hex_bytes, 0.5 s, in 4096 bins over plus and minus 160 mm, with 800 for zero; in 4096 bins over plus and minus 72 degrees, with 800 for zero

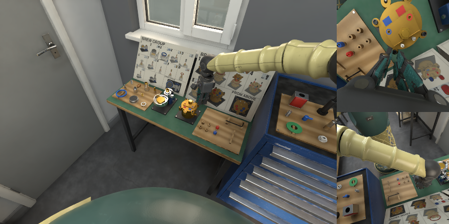R 189 631 662, 0 100 -1, -19 1 98, 14. Camera 1472, 0 74 67, 100 0 0

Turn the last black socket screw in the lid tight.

7FA8348157F880669FFFF
